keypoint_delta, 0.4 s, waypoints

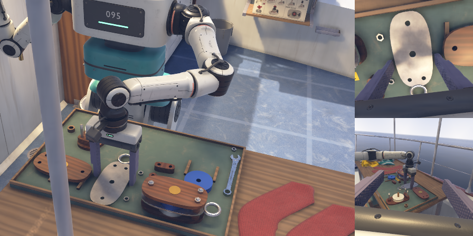R -459 438 1185, 61 7 -79, -79 7 -61, 128. L -104 746 778, 1 100 1, -96 0 27, 89. Base. Camera 770, 5 58 82, 100 -8 0

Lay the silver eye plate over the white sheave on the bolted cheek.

L500494500517501495483501505
